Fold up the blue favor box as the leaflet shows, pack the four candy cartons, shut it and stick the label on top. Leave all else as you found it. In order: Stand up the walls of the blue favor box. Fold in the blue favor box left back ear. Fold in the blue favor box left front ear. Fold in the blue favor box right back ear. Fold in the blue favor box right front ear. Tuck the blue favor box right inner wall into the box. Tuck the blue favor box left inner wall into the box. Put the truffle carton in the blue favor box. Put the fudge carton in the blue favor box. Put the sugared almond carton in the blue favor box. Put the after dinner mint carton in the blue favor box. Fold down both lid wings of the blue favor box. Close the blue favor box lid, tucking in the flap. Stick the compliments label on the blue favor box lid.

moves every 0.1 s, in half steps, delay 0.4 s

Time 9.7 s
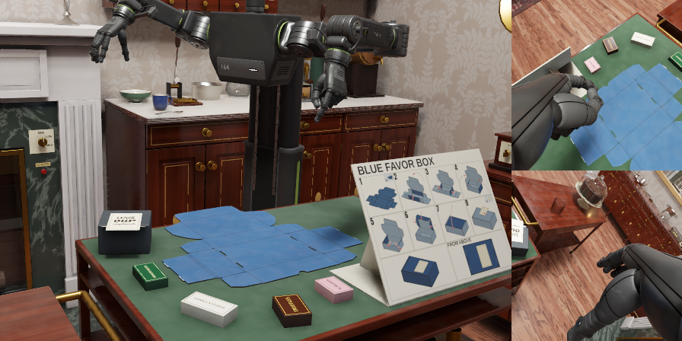C515 R398533662500600500443500418081t513490603i518589604m503590605r489590602l476588586e384485753 L534551595447581525465453581000t527434579i524408602m504466554r492468549l482468546e592512667

L612488458520420521500
Re499504497 L617492462518418520500e495490497
L620494467515418520500
L626498473514418522500
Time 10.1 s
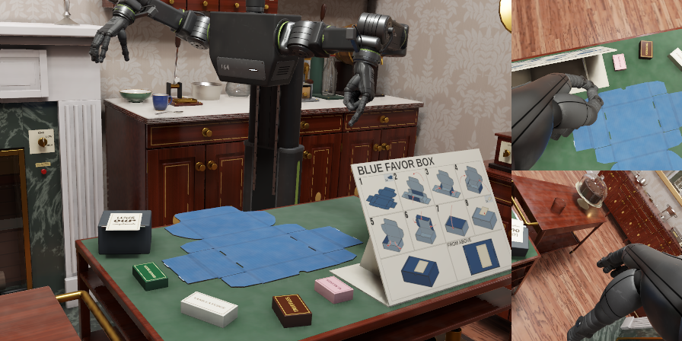C515 R398533662500600500443500418081t513490603i518589604m503590605r489590602l476588586e384485753 L549549585430571509443437553000t527434579i524408602m504466554r492468549l482468546e591512666

L629502480512416521500
L631512486510416521500
L632520492508416520500
L636532497506416519500
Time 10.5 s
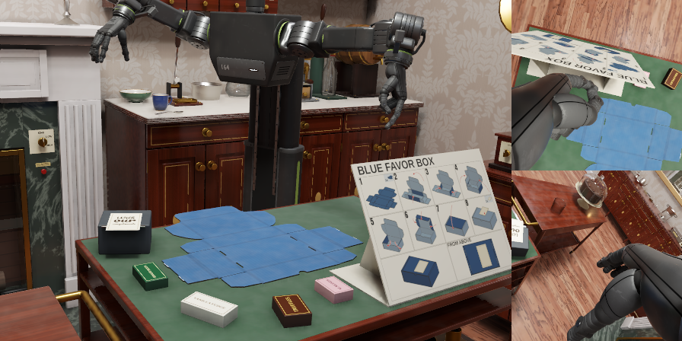C515 R398533662500600500443500418081t513490603i518589604m503590605r489590602l476588586e384485753 L567548577424562483435426518000t527434579i524408602m504466554r492468549l482468546e591511666

L635538501505418521500
L623540505503426517500
L602534507503438514500
L569522506500456507500
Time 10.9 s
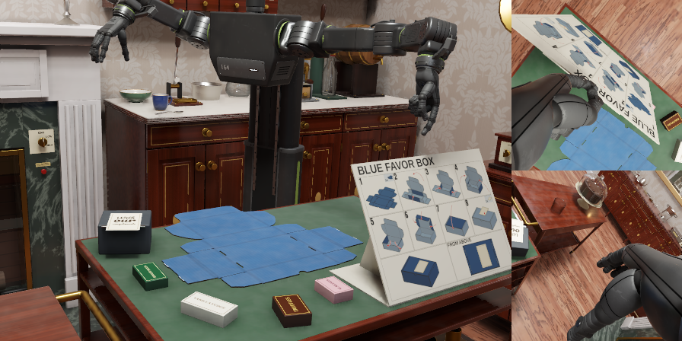C515 R398533662500600500443500418081t513490603i518589604m503590605r489590602l476588586e384485753 L587550573431555454444418486000t527434579i524408602m504466554r492468549l482468546e591511666

L537512506
hold
L504500505500496500500
hold
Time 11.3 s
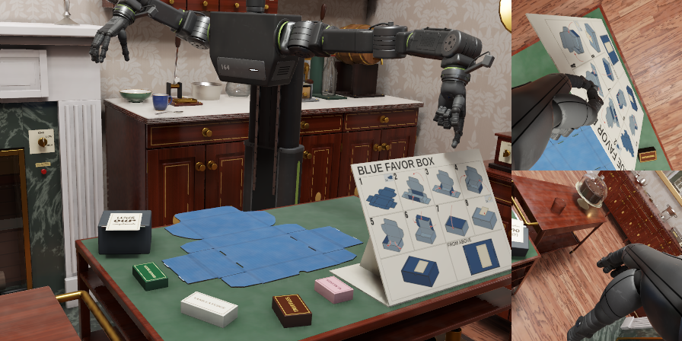C515 R398533662500600500443500418081t513490603i518589604m503590605r489590602l476588586e384485753 L607556573448551431462414465000t527434579i524408602m504466554r492468549l482468546e590513665

hold
hold
hold
hold
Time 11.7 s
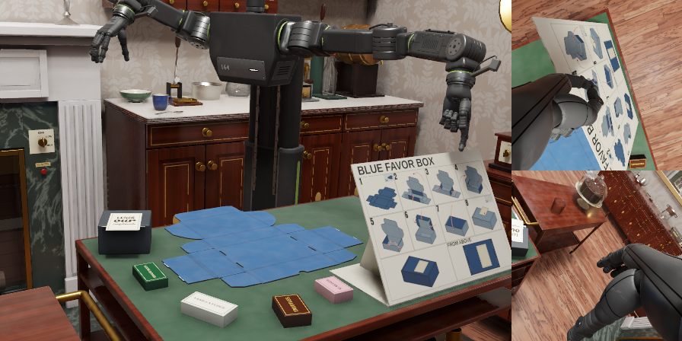C515 R398533662500600500443500418081t513490603i518589604m503590605r489590602l476588586e384485753 L610557572453550427466414463000t527434579i524408602m504466554r492468549l482468546e590514665

L498496506
L497494508
hold
hold
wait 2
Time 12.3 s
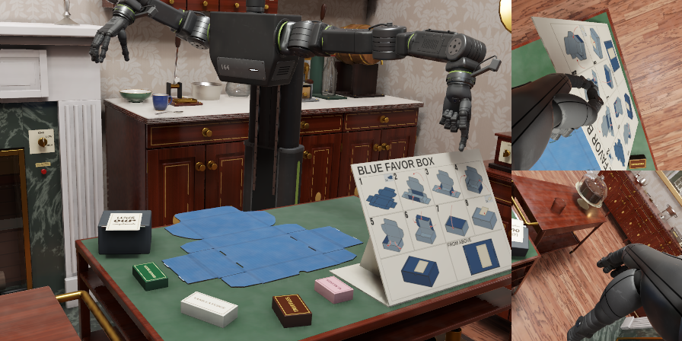C515 R398533662500600500443500418081t513490603i518589604m503590605r489590602l476588586e384485753 L610557572453550427466414463000t527434579i524408602m504466554r492468549l482468546e590513665

L471488499499514494500
L441476493498530489500
L404464484494552481500
L376456479493566475500
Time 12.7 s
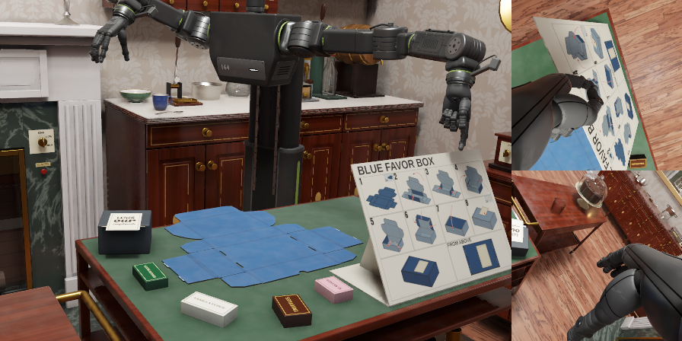C515 R398533662500600500443500418081t513490603i518589604m503590605r489590602l476588586e384485753 L610557573453550427466414463000t527434579i524408602m504466554r492468549l482468546e591514665

L357456478491576472500
L348460480491580472500e471472475
L347470486491582472500
L346476493491582472500
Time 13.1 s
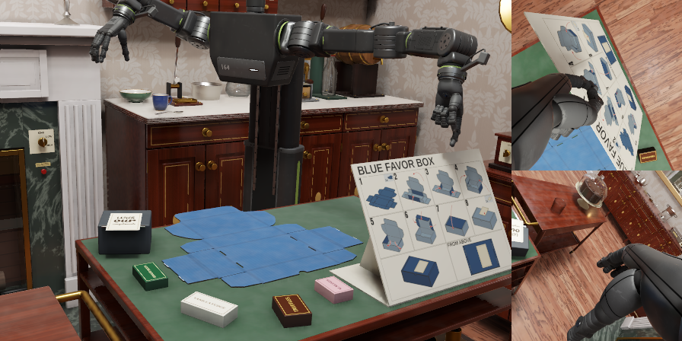C515 R398533662500600500443500418081t513490603i518589604m503590605r489590602l476588586e384485753 L601554571445553435455416470000t527434579i524408602m504466554r492468549l482468546e591513666

L350484503489584470500
L349488510489584470500
L352492517488584472500
L353494522489584473500
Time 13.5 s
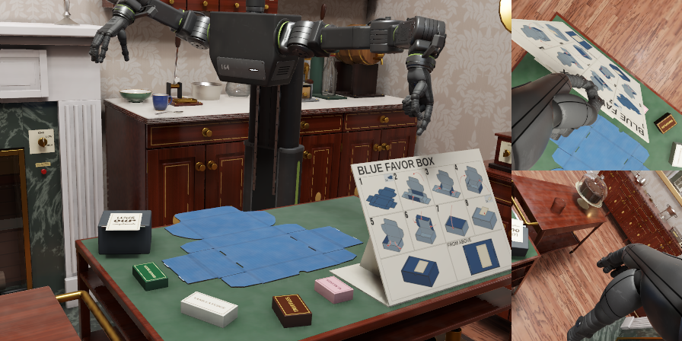C515 R398533662500600500443500418081t513490603i518589604m503590605r489590602l476588586e384485753 L577549568431560460435424499000t527434579i524408602m504466554r492468549l482468546e588510663

L355502531488582475500e466480479
L357506537488582475500
L362514545485582475500
L365522550485584475500
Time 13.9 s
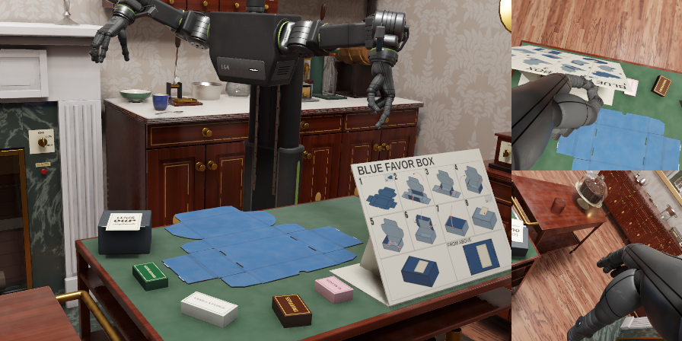C515 R398533662500600500443500418081t513490603i518589604m503590605r489590602l476588586e384485753 L553548570430570488431436534000t527434579i524408602m504466554r492468549l482468546e583507660

L371530556485584475500
L375536561484584477500e465490480
L378538567484584477500
L382536572483584479500
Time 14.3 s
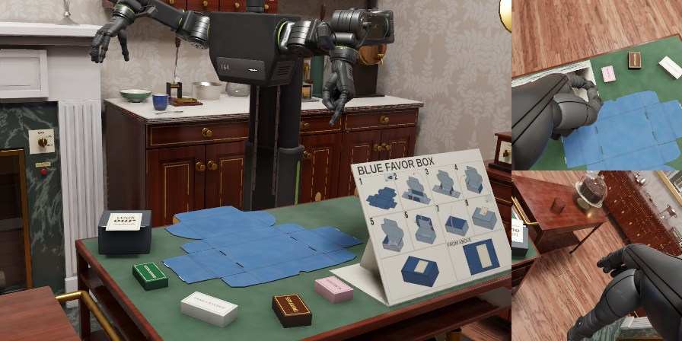C515 R398533662500600500443500418081t513490603i518589604m503590605r489590602l476588586e384485753 L531549576441580512445449566000t527434579i524408602m504466554r492468549l482468546e579504656

L386528577483584479500
L391520580484582481500
L404514575485574483500
L420510566487564486500e468490487
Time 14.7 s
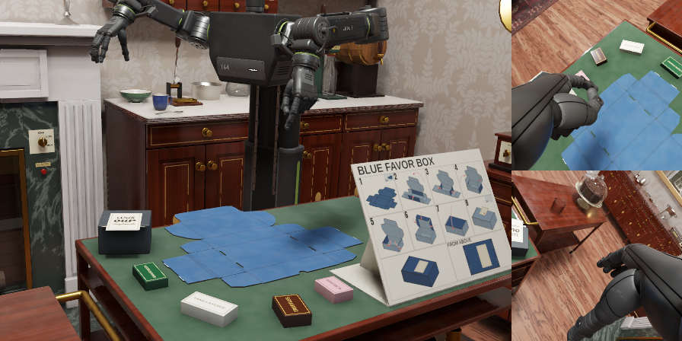C515 R398533662500600500443500418081t513490603i518589604m503590605r489590602l476588586e384485753 L512556586462588528475461589000t527434579i524408602m504466554r492468549l482468546e574503654

L448504547491544492500e471486489
Le482488495
hold
hold
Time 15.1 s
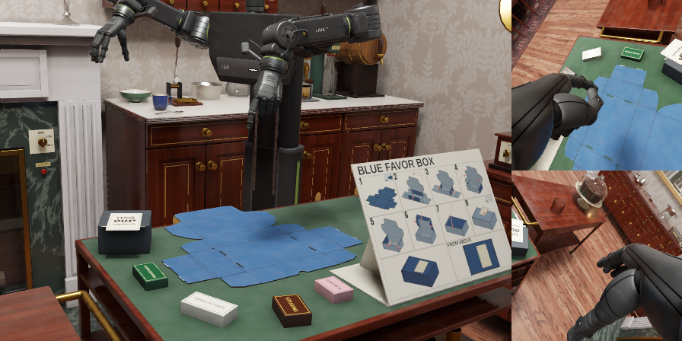C515 R398533662500600500443500418081t513490603i518589604m503590605r489590602l476588586e384485753 L497559597485594531512470595000t527434579i524408602m504466554r492468549l482468546e568502651

L501498503500500500500
hold
hold
B501499503
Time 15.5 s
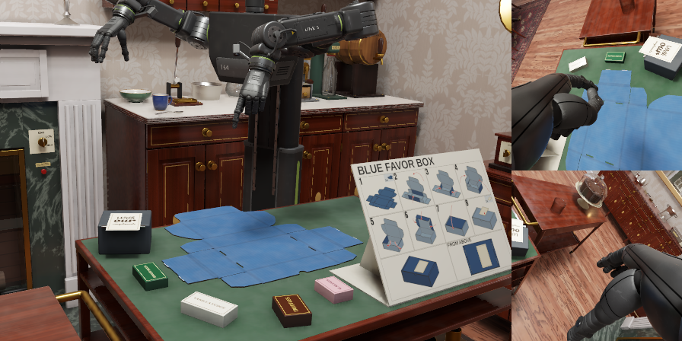C515 R398533662500600500443500418081t513490603i518589604m503590605r489590602l476588586e384485753 L492560602492595530525472593000t527434579i524408602m504466554r492468549l482468546e566500650

B502496510
B503493518
B505490525
B507487532
B509484540
B510482547
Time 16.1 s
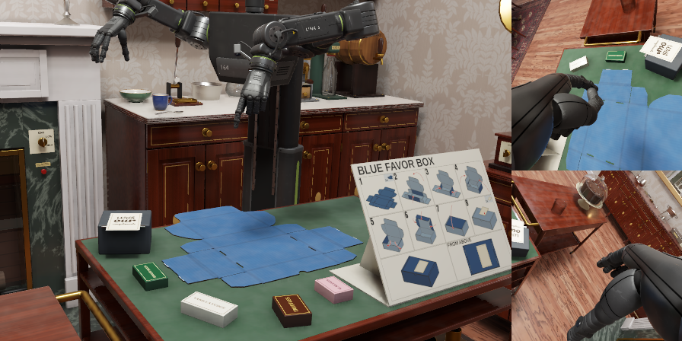C515 R398533661500600500444500417081t513490603i518589604m503590605r489590602l476588586e383485752 L493560602492595530524472593000t527434579i524408602m504466554r492468549l482468546e566500651

B511479553
B512477559
B514475565
B516473569
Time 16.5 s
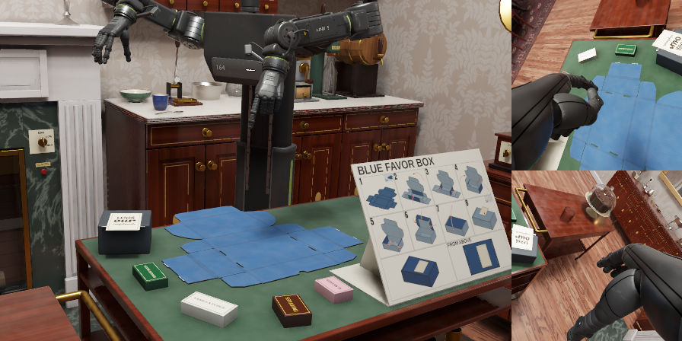C515 R402533652500600500452500412081t513490603i518589604m503590605r489590602l476588586e379485742 L502560602489595529515472595000t527434579i524408602m504466554r492468549l482468546e570500658

B517471574
B517470578
B518469582
B519468584
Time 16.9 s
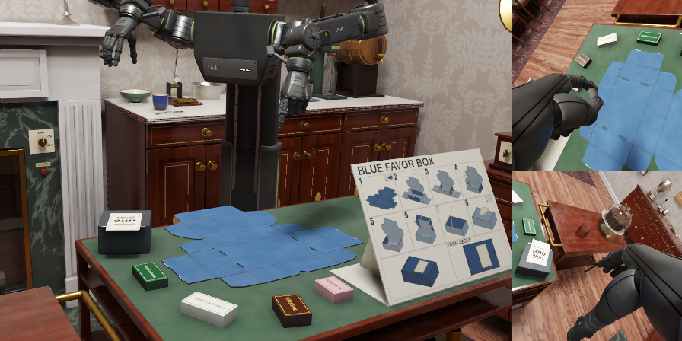C515 R411533638500600500467500406081t513490603i518589604m503590605r489590602l476588586e374485722 L518560605485595527499472596000t527434579i524408602m504466554r492468549l482468546e576500671

B520467586
B520466587
B520466588
B520466589
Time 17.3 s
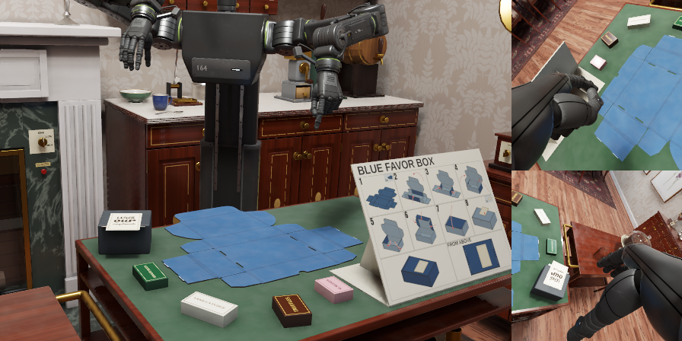C515 R427533621500600500489500401081t513490603i518589604m503590605r489590602l476588586e372485695 L539560613479595523478472594000t527434579i524408602m504466554r492468549l482468546e581500690

B520466588
B519466587
B519467585
B518469582
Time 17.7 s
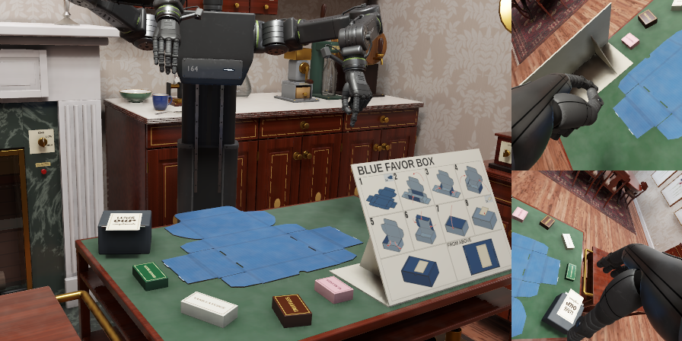C515 R449533607500600500514500401081t513490603i518589604m503590605r489590602l476588586e377485665 L559560627474595517456472585000t527434579i524408602m504466554r492468549l482468546e580500712

B518470578
B517471575
B516472571
B514474566
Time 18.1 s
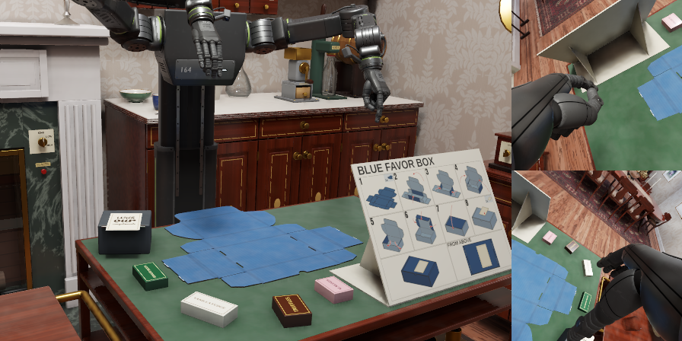C515 R473533599500600500538500408081t513490603i518589604m503590605r489590602l476588586e390485637 L575560646470595510436472571000t527434579i524408602m504466554r492468549l482468546e575500734

B513477560
B512479554
B510481548
B508484542
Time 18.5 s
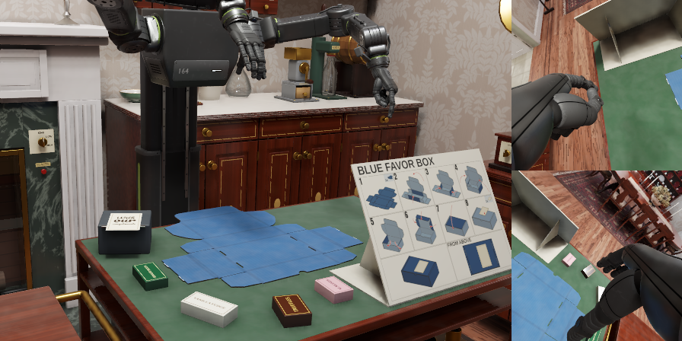C515 R496533597500600500557500418081t513490603i518589604m503590605r489590602l476588586e406485616 L585560664469595503422472556000t527434579i524408602m504466554r492468549l482468546e566500750

B507487535
B506489527
B504492520
B502495512
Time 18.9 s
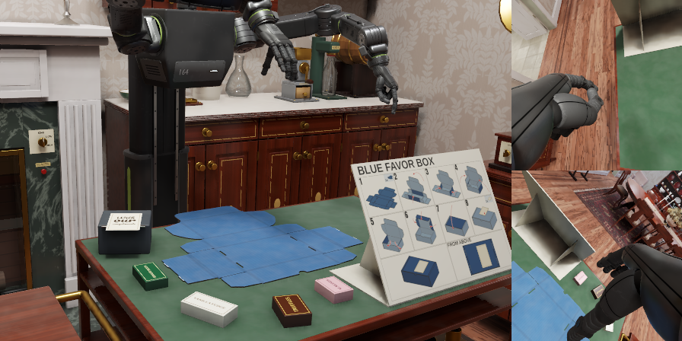C515 R513533599500600500570500428081t513490603i518589604m503590605r489590602l476588586e420485604 L590560680469595498414472543000t527434579i524408602m504466554r492468549l482468546e557500761

hold
hold
hold
hold
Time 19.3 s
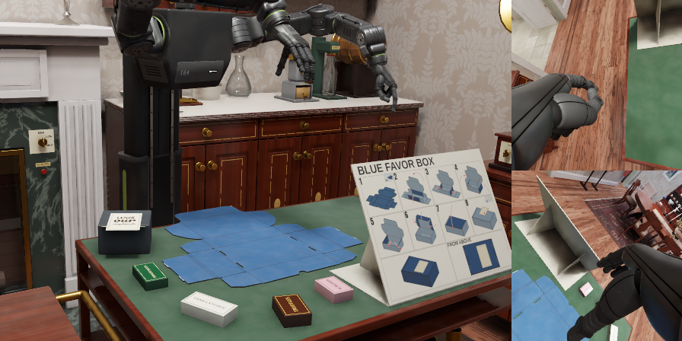C515 R521533601500600500576500434081t513490603i518589604m503590605r489590602l476588586e429485598 L591560688469595496411472535000t527434579i524408602m504466554r492468549l482468546e551500767

hold
hold
Rt506503501i500503499m500501500
Rt531522501i501508497m500508499r500503499
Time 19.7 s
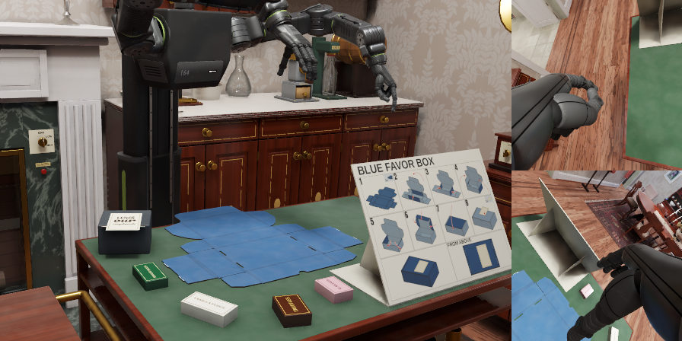C515 R522533602500600500576500435081t513490603i518589604m503590605r489590602l476588586e430485597 L591560689469595495410472534000t527434579i524408602m504466554r492468549l482468546e551500767

Rt549548489i503521488m500521494r499510496l498504498
Rt543569472i504526481m500528489r497523487l495508494
Rt510575460i504523481m500525486r496526483l492513488
Rt489554469m500518487r497517488l492512488
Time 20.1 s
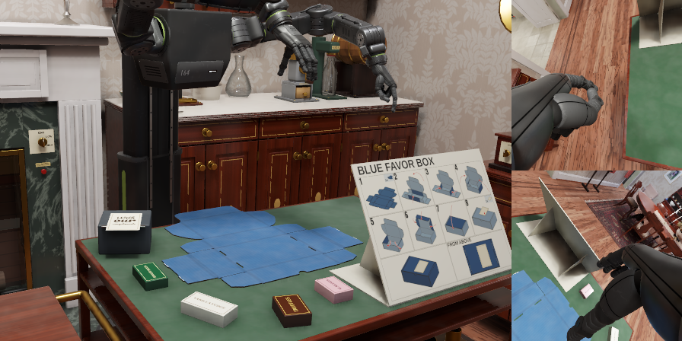C515 R522533601500600500576500435081t514490604i518590604m503590605r489590602l476588586e430485597 L591560689469595496410472534000t527434579i524408602m504466554r492468549l482468546e551500767

Rt482528484i501504496m500508493r499508493l495506494
Ri501502498m501501499r499504497l498503497
Rt494498505i501494505m501479513r500492506l499499501
Rt492491511i502485512m501432512r502454518l502479511
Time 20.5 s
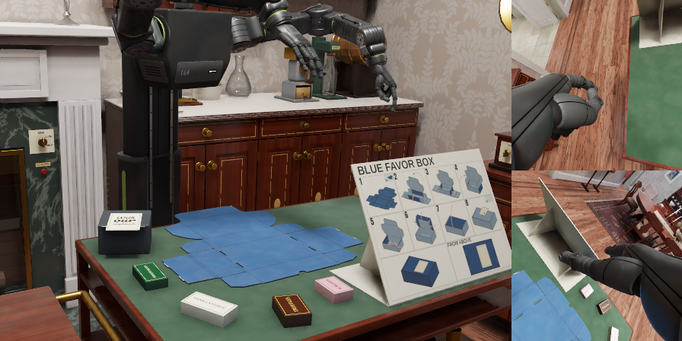C515 R522533601500600500576500435046t568557580i521614589m503618595r487611591l472594582e430485597 L591560689469595496410472534000t527434579i524408602m504466554r492468549l482468546e551500767

Rt486486513i502480514m501412478r506418497l509443505
Rt480485510m500435454r506426461l513435477
Rt486490504i500491505m501473457r507459449l510457459
Rt492494502i499493503r503492466l506486467
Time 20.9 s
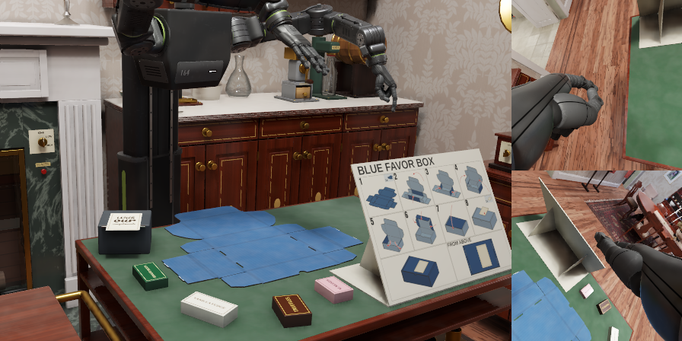C515 R522533601500600500576500435022t550584565i523617586m504621593r485619586l468600576e430485597 L591560689469595496410472534000t527434579i524408602m504466554r492468549l482468546e551500767

Rt497498501m500500494r499500488l503500487
Rt499498501i500497501m500501495l501501496
R496500502t500499500l500501497
R497502508506500499500r500500499l500500498
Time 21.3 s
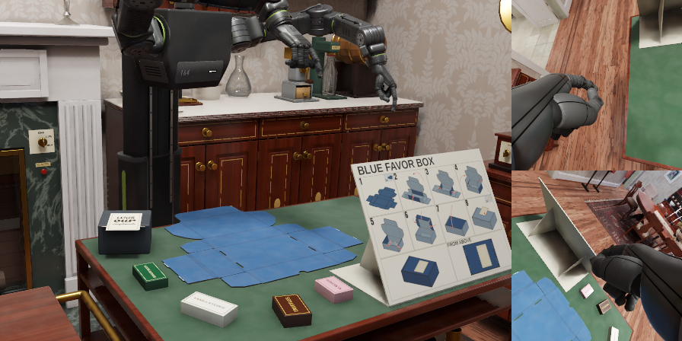C515 R522533601500600500576500435000t530569579i525597600m504534562r493531562l479531561e430485597 L591560689469595496410472534000t527434579i524408602m504466554r492468549l482468546e551500767

R497508518514500500500l500500499
R499516533526500501500
R500522549539502503500
R500526566551502504500
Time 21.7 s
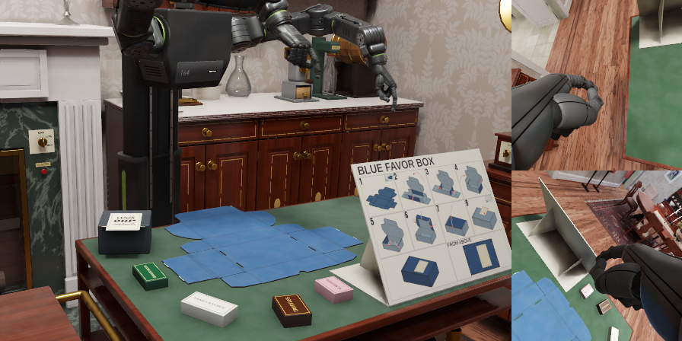C515 R522533601500600500576500435000t527566580i524593602m505534554r492531550l482532547e430485597 L591560689469595496410472534000t527434579i524408602m504466554r492468549l482468546e551500767

R502524582564504506500
R500520598577504505500e513556485
R501510610590506507500e516566484
R498494618602506507500e514576483
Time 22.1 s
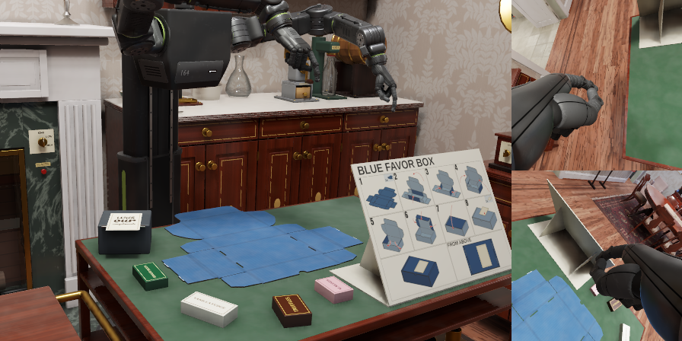C515 R522535606499599511576508435000t528566579i524593602m505534554r492531549l481532546e430487597 L591560689469595496410472534000t527434579i524408602m504466554r492468549l482468546e551500767

R498472618614508511500
R499446614626510512500
R502418596637514513500
R513384565651526517500
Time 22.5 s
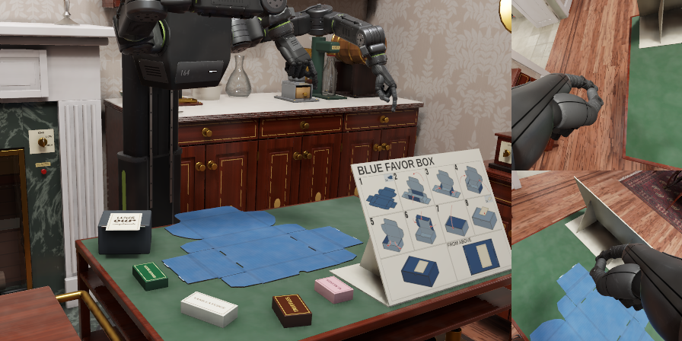C515 R523538621497588547574533441000t528566579i524593602m505534554r492531549l481532546e432494595 L591560689469595496410472534000t527434579i524408602m504466554r492468549l482468546e551500767

R533352518670544528500
R557332457689558543500
R570334385707562563500
R573360314722556576500
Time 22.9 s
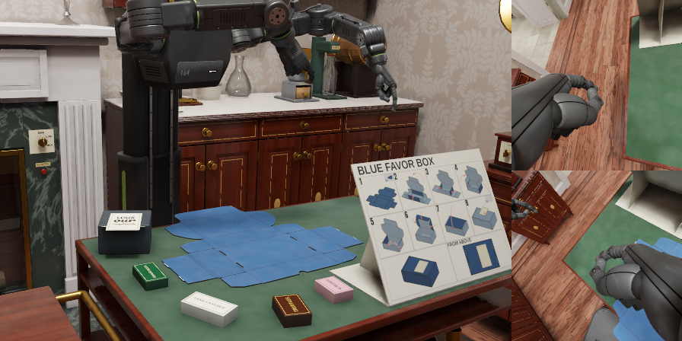C515 R523531641497544590569566470000t528566579i524592602m505534554r492531549l481532546e434506593 L591560689469595496410472534000t527434579i524408602m504466554r492468549l482468546e551500767

R563406252735542583500
R545470207746528581500e479598512
R523542183756512573500e476598517
R496614183764498562500e469598520
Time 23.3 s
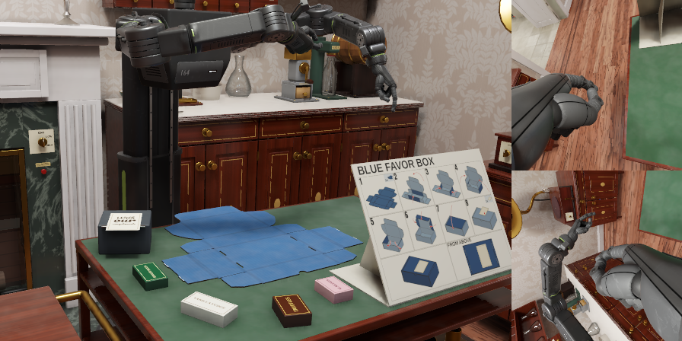C515 R532504640524455586554580527000t528566579i524592602m505534554r492531549l481532546e433520592 L591560689469595495410472534000t527434579i524408602m504466554r492468549l482468546e551500767

R471680205770488546500e466598525
R449730243771482530500e462594530
R442756292763488524500e470574526
R448746350736494532500e486542517
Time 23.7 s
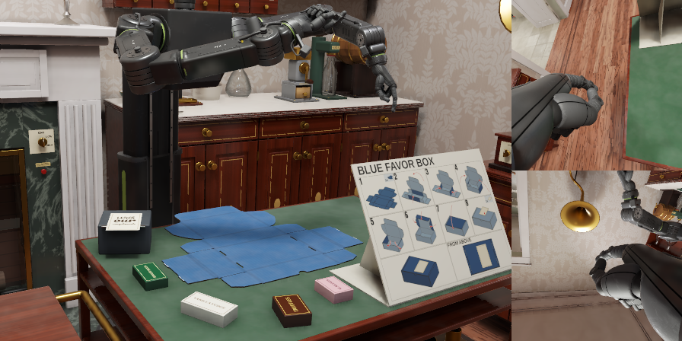C515 R542492596564425486541518590000t528566579i524592602m505534553r492531549l481532546e430535593 L591560689469595495410472534000t527434579i524408602m504466554r492468549l482468546e551500767

R458712413702492545500e504508505
R462670467674486550500e517486497
R455630505657480551500e520474492
R431608523629476553500
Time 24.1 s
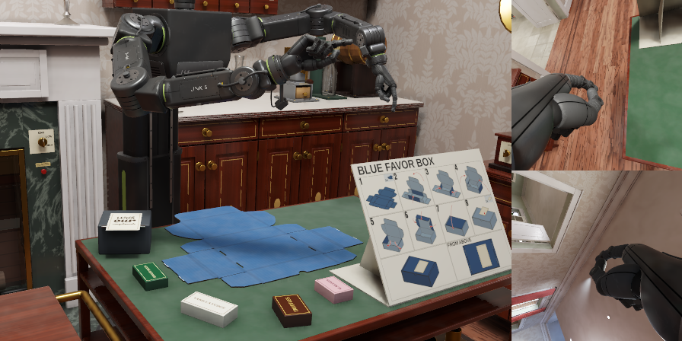C515 R537525551577512437543418538000t528566579i524592602m505534553r492531549l481532546e424548597 L591560689469595495410472534000t527434579i524408602m504466554r492468549l482468546e551500767

R385606508574470559500
R349608483517462560500
R327608462477454554500
R324598458461448549500
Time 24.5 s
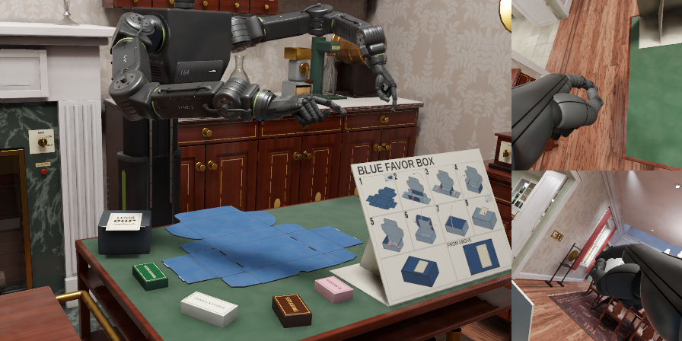C515 R531558542568572490563435457000t528566579i524592602m505534553r492531549l481532546e425548597 L591560689469595496410472534000t527434579i524408602m504466554r492468549l482468546e551500767

R334586462460448540500
R346572469462448534500
R361558476466452528500
R376546482472456522500
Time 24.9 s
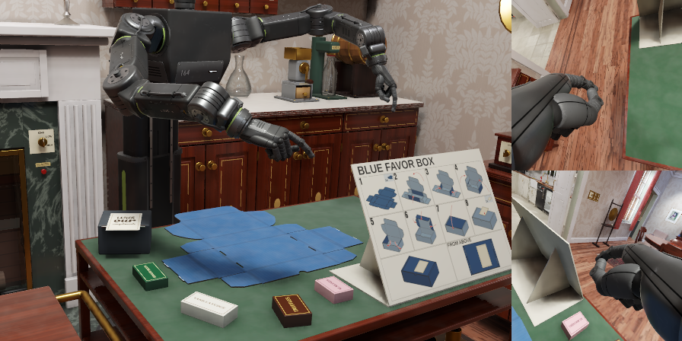C515 R511575542542588521585470456000t528566579i524592602m505534553r492531549l481532546e420545595 L591560689469595496410472534000t527434579i524408602m504466554r492468549l482468546e551500767

R393534486479462517500
R409528491483468515500
R430520495486474510500
R450512499490480508500
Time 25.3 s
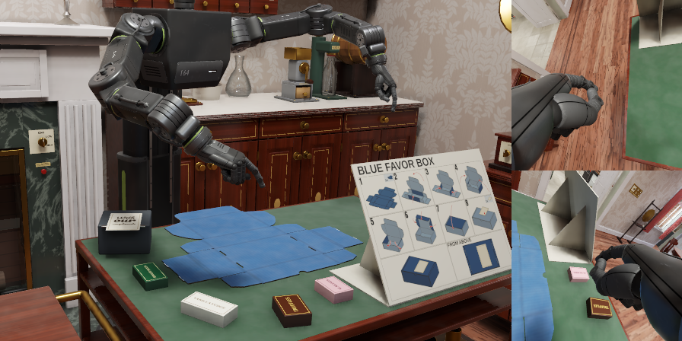C515 R486588537520597511597482486000t528566579i524592602m505534553r492531549l481532546e413545594 L591560689469595496410472534000t527434579i524408602m504466554r492468549l482468546e551500767

R468506500
hold
hold
hold
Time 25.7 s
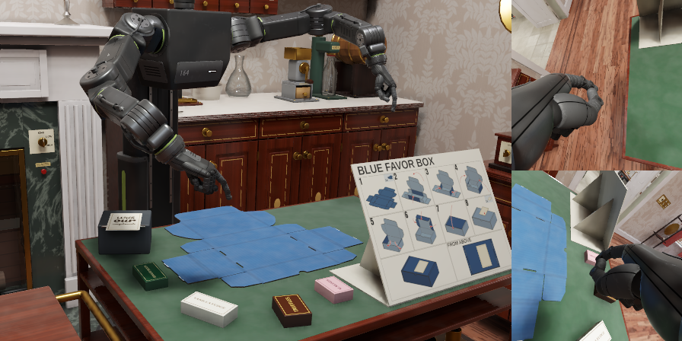C515 R471594535511599503599489506000t528566579i524592602m505534553r492531549l481532546e408544594 L591560689469595496410472534000t527434579i524408602m504466554r492468549l482468546e551500767

hold
hold
hold
R498498503
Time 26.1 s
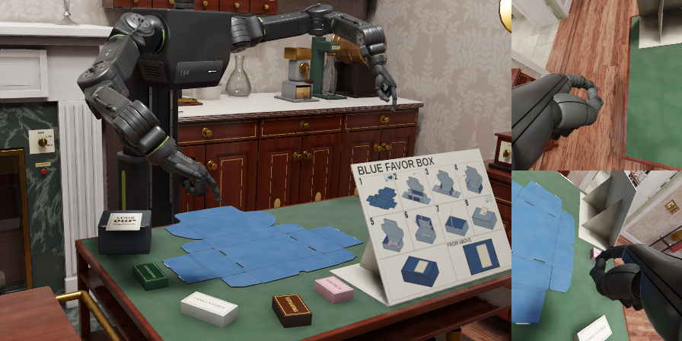C515 R467595534509600501599491512000t528566579i524592602m505534553r492531549l481532546e407544594 L591560689469595496410472534000t527434579i524408602m504466554r492468549l482468546e551500767

R497496505
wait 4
L496500499500502500500
L491506489501510498500
L481514472503522495500e510514475
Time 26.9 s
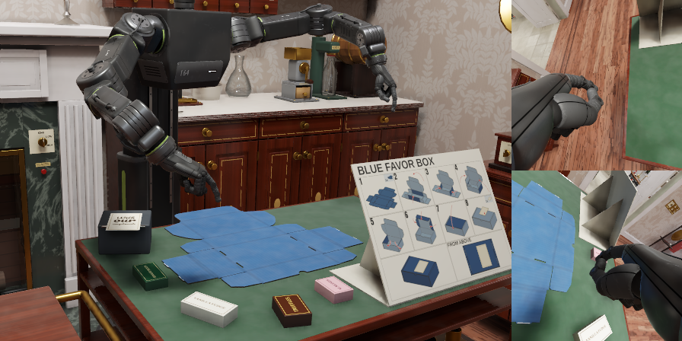C515 R467594535509600501599491511000t528566579i524592602m505534553r492531549l481532546e406544594 L591560689469595496410472534000t527434579i524408602m504466554r492468549l482468546e551500767

L468526448507538493500e516526460
L449540426510554490500e520542446
L430554405509568487500e523560431
L409564388505582486500e522578423
Re504500501 L390574378500590486500e516600421
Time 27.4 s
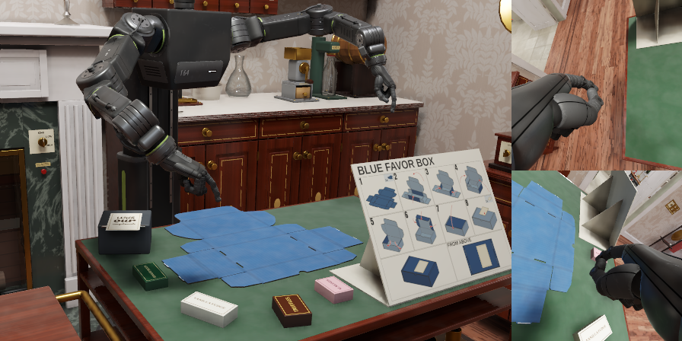C515 R467594535509600501599491512000t528566579i524592602m505534553r492531549l481532546e406544594 L590561687470595497412473538000t527434579i524408602m504466554r492468549l482468546e551500766

L376578373492594487500e508620418
L367578376486592488500e496636424
R499498504 L365574386478586490500e482650434
L371566401472578491500e467658446
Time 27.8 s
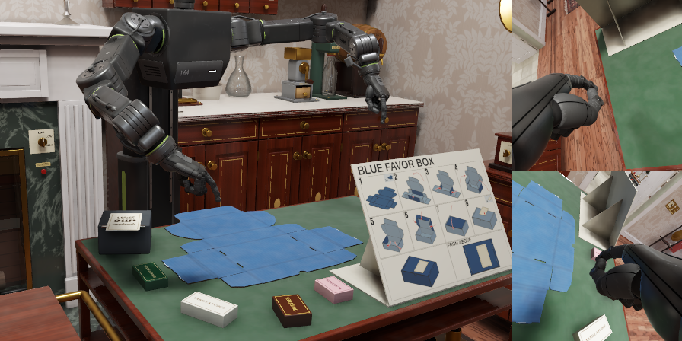C515 R467594534509600501599491511000t528566579i524592602m505534553r492531549l481532546e406544594 L581568674477597512427475564000t527434579i524408602m504466554r492468549l482468546e554508757

L385558420469566493500e452658460
L404550438467552494500e442652472
L428546457470538494500e435638484
L448540473475526495500e434618493
